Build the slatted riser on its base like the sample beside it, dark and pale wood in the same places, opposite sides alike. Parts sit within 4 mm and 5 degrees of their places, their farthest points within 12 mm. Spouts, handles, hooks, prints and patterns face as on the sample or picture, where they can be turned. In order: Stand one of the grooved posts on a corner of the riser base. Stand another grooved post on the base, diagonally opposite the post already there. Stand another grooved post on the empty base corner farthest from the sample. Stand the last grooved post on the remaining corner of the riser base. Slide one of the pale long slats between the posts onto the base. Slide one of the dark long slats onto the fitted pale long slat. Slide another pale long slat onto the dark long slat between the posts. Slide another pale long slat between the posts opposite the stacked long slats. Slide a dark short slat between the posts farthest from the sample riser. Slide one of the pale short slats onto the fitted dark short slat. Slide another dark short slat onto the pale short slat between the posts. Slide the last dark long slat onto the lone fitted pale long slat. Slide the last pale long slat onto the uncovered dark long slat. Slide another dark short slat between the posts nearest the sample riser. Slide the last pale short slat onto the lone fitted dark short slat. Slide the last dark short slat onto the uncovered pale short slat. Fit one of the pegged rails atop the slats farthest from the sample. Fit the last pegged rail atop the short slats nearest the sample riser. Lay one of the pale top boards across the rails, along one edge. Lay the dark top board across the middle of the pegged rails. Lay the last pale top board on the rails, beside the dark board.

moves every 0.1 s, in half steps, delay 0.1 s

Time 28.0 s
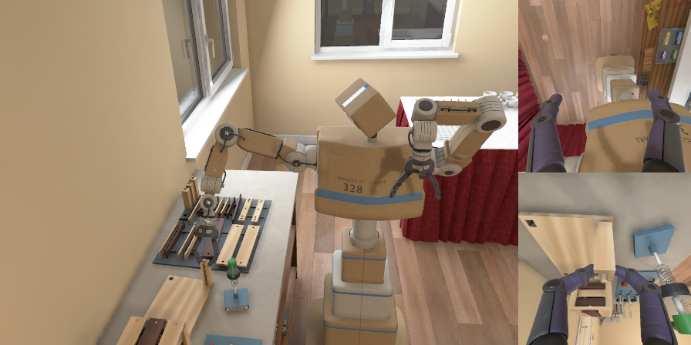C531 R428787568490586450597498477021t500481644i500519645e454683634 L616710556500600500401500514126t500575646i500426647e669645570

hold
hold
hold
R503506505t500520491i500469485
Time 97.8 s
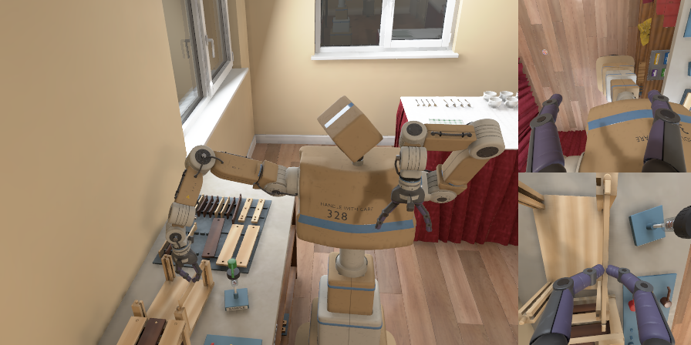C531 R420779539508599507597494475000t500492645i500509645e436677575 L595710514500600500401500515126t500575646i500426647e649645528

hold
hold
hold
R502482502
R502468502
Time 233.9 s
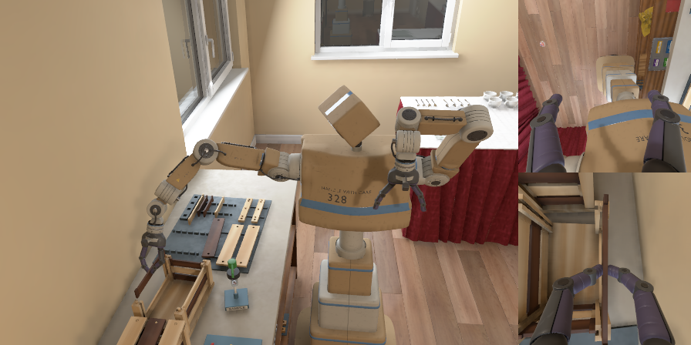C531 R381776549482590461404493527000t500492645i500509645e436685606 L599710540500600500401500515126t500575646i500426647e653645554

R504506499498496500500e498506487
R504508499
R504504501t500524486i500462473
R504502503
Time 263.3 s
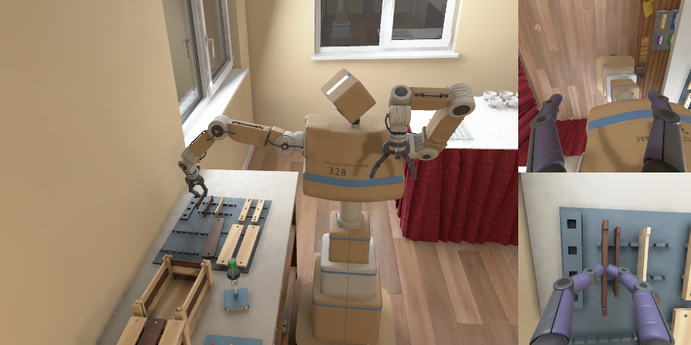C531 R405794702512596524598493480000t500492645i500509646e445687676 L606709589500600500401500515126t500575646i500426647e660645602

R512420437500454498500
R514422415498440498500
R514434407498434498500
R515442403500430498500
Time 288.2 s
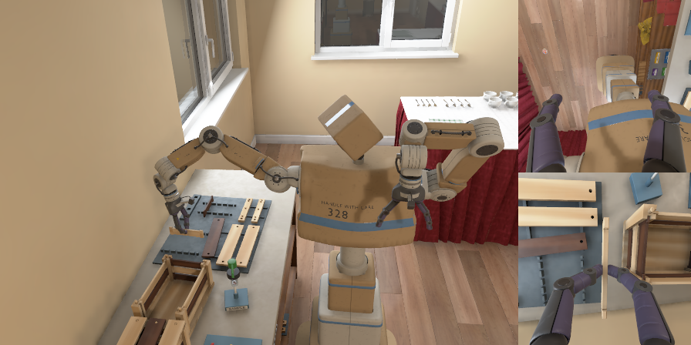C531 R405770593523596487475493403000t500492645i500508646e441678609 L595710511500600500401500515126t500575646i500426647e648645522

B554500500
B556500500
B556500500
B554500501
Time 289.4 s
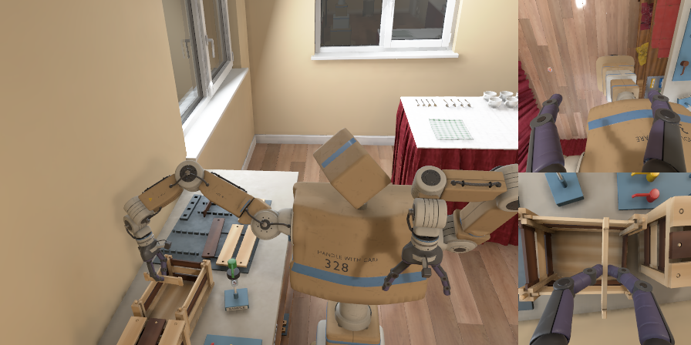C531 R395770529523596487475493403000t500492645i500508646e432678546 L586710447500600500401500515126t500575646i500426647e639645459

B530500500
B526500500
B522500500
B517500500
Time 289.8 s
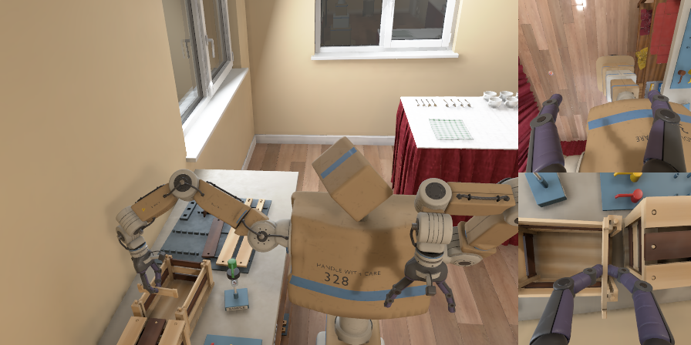C531 R393770517523596487475493403000t500492645i500508646e430678535 L584709435500600500401500515126t500575646i500426647e637645448

B512499500
Rt500526484i500461471 B508499500
hold
hold
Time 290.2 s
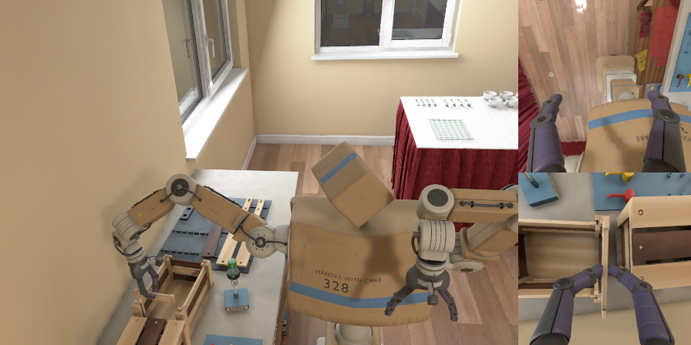C531 R392770512523596487475493403000t500492645i500508646e429678531 L583709430500600500401500515126t500575646i500426647e636645444

hold
hold
hold
hold
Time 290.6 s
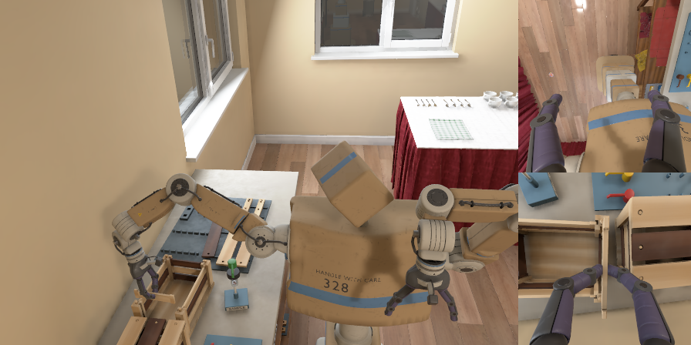C531 R393770513523596487475493403000t500492645i500508646e429678531 L583709430500600500401500515126t500575646i500426647e636645444

hold
hold
R507510507
R510522512
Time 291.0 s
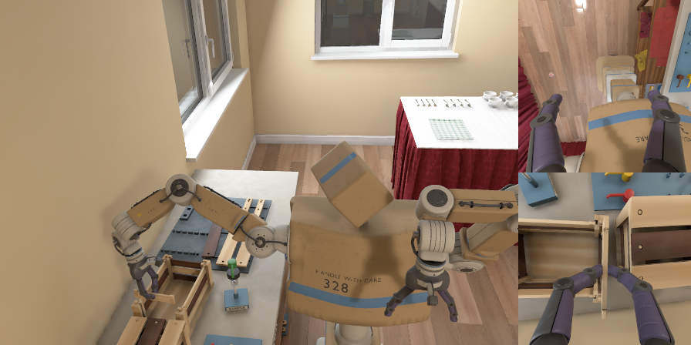C531 R393770513523596487475493403000t500492645i500508646e429678531 L583710430500600500401500515126t500575646i500426647e636645444

R508520510
R505512505
R504506501
R502504500
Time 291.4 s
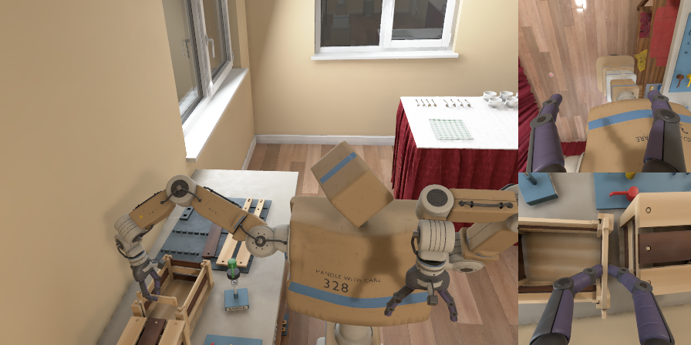C531 R394774514523596487475493403000t500492645i500508646e429680533 L583709430500600500401500515126t500575646i500426647e636645444

R502502502
hold
hold
hold
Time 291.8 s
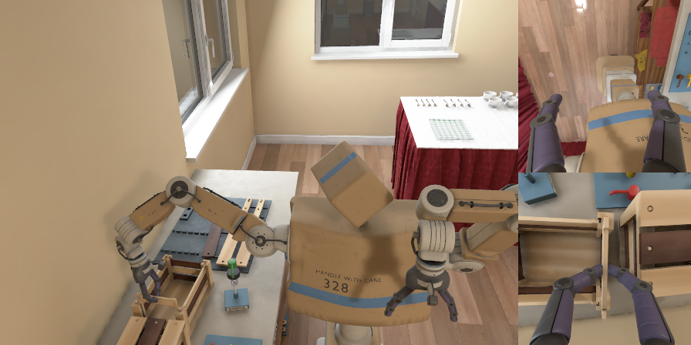C531 R393775514523596487475493403000t500492645i500508646e428681533 L583710430500600500401500515126t500575646i500426647e636645444

R502502500500502502500
R502508498
R504510499498502500500
R504508501
R502504500
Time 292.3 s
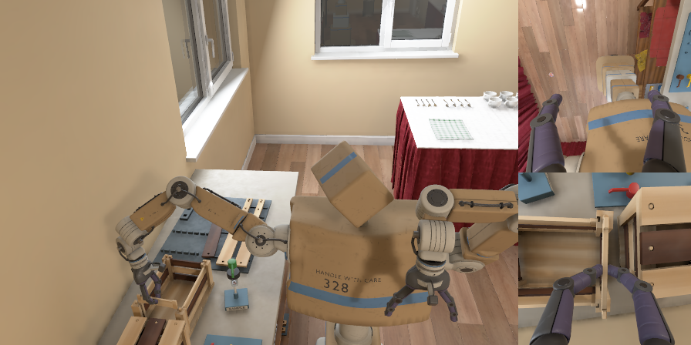C531 R394777514523596486474492404000t500492645i500508646e428682533 L583710430500600500401500515126t500575646i500426647e636645444

hold
hold
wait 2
R502498500
R502502500502500500500
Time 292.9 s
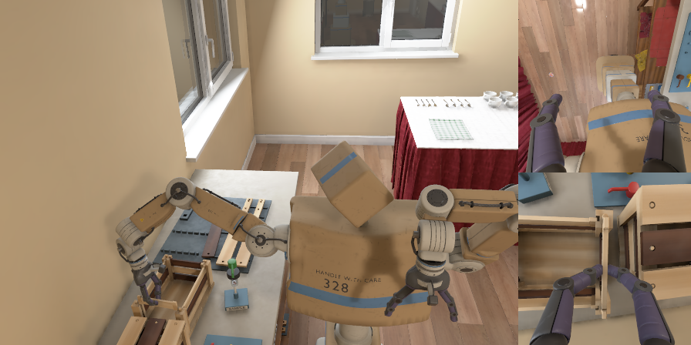C531 R393778513523596486474492404000t500492645i500508646e428683533 L583710430500600500401500515126t500575646i500426647e636645444

R504506501
R504506501
R502506502
R502504502
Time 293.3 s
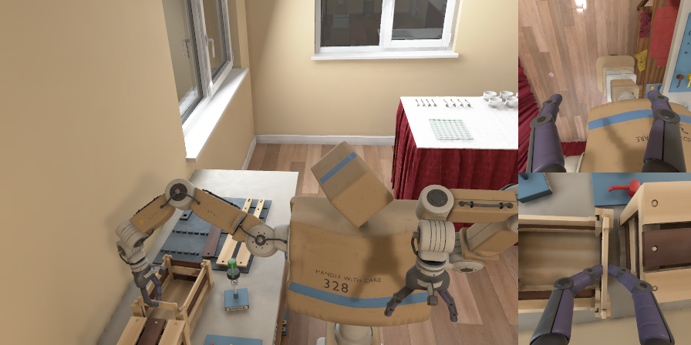C531 R393780513523596487474493404000t500492645i500508646e427684533 L583710430500600500401500515126t500575646i500426647e636645444

hold
hold
hold
R504512503
R504528503
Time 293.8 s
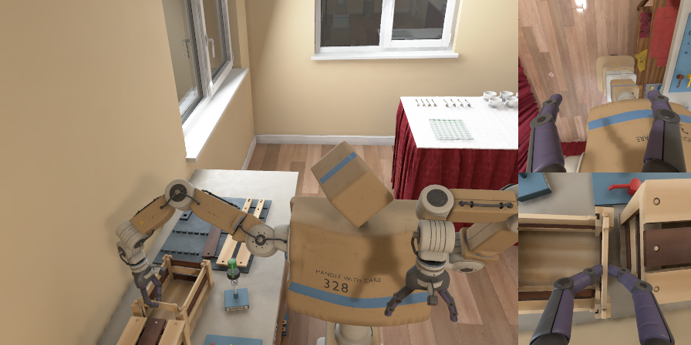C531 R393781513523596487474493404000t500492645i500508646e427685533 L583710430500600500401500515126t500575646i500426647e636645444

R502542502498500500500
R502550502
R502548502500498500500
R501538504
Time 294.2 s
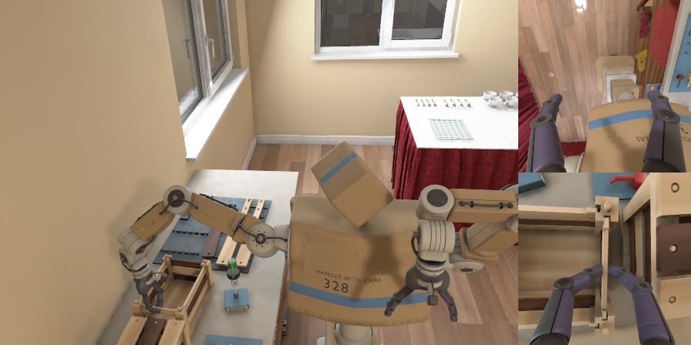C531 R394791513524596486474492404000t500492645i500508646e425691532 L583710430500600500401500515126t500575646i500426647e636645444

R503526505
R504520503
R504514503
R502508502
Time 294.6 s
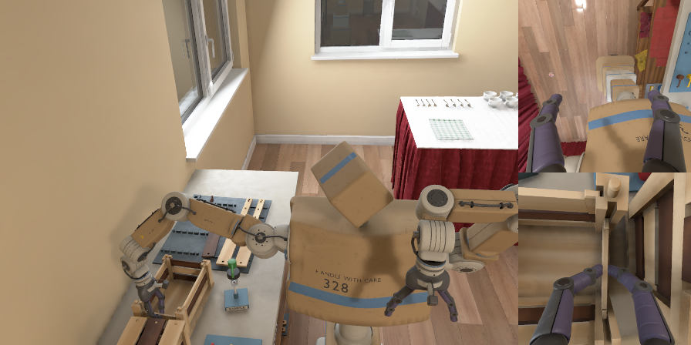C531 R393797514524596486475493404000t500492645i500508646e424694531 L583710430500600500401500515126t500575646i500426647e636645444

R502502502
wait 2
Rt500514494i500478488
Rt500499500i500499500
Rt500498500i500502500
Rt500496500i500503500
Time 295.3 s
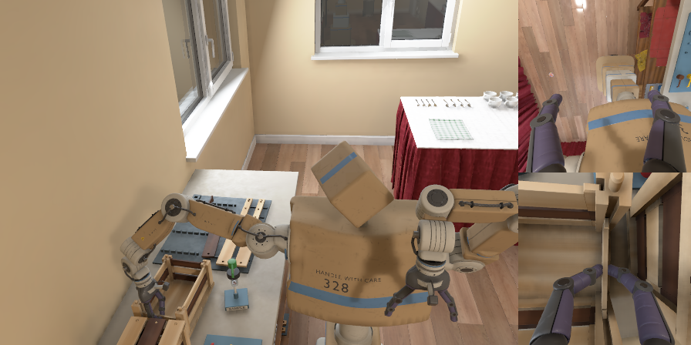C531 R393798514524596486475492404003t500490646i500510647e423695531 L583710430500600500401500515126t500575646i500426647e636645444

hold
hold
Ri500501500
Ri500501500
Rt500499500i500502500
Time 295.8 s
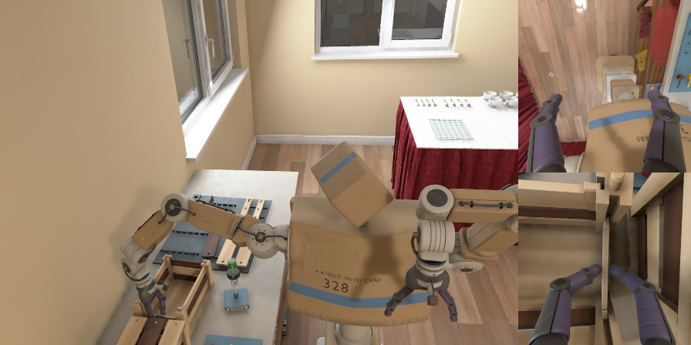C531 R393798514524596486475493404010t500487646i500513646e423695531 L583710430500600500401500515126t500575646i500426647e636645444

hold
Rt500498500
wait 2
R504476501
R503454505500496502500
R503432525502482502500
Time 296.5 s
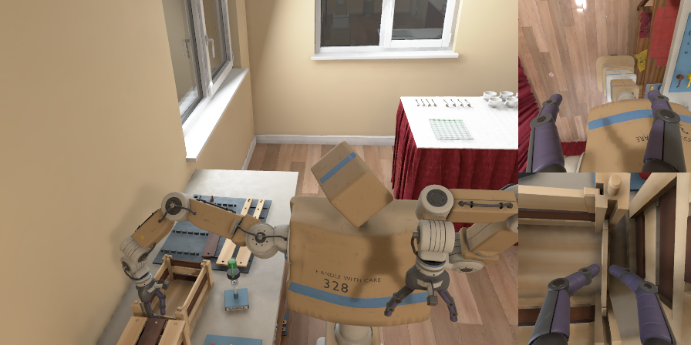C531 R393794514523596487476492403013t500485646i500514646e425692532 L583710430500600500401500515126t500575646i500426647e636645444

R503424545503466505500
R501426565505448505500
R500436582507434505500
R499448589509428504500
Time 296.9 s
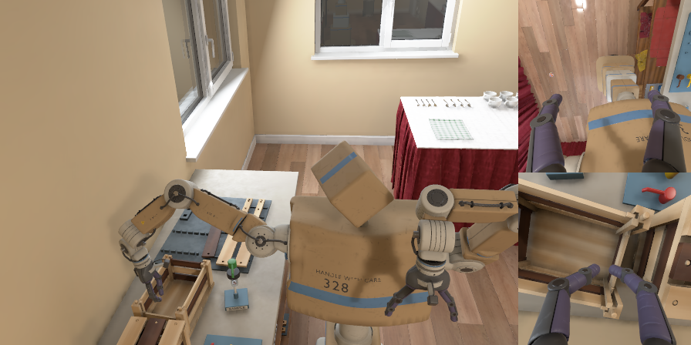C531 R393779527522598498511496401013t500485646i500514646e428680531 L583710430500600500401500515126t500575646i500426647e636645444

R502458594510426500500
R502466592511426496500
R500470594511424494500
R500478592510426492500
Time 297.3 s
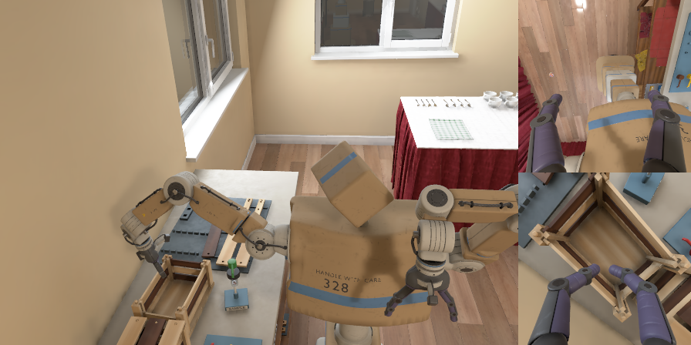C531 R393773545520597514556501417013t500485646i500514646e430674527 L583710430500600500401500515126t500575646i500426647e636645444

R501482590511430488500
R501488588513432486500
R501494578511440486500
R502502564509452487500
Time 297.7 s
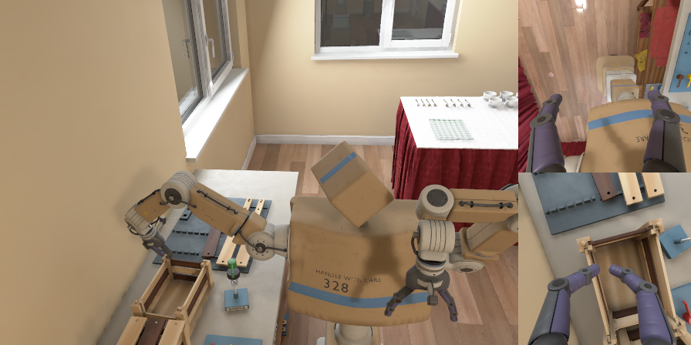C531 R392770564517594531589499455013t500485646i500514646e429672523 L583710430500600500401500515126t500575646i500426647e636645444

R501506545508466489500
R502510531505476493500
R502512519503486496500
hold
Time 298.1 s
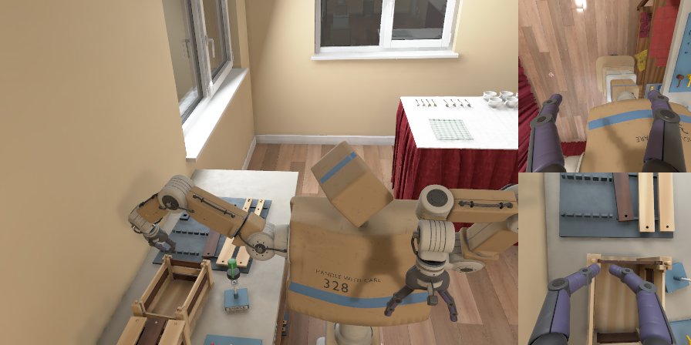C531 R392772573516591539597493478013t500485646i500514646e426676522 L583710430500600500401500515126t500575646i500426647e636645444

R502502502
R502498500
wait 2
B496500500
B489500500
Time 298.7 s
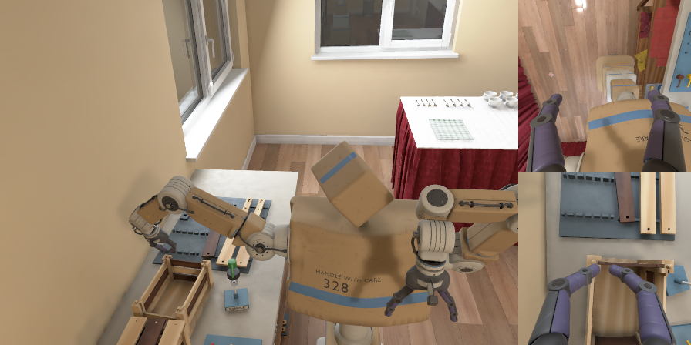C531 R392773574515591539597493478013t500485646i500514646e426676523 L583710430500600500401500515126t500575646i500426647e636645444

B480500500
B472500500
B465500500
B457500501
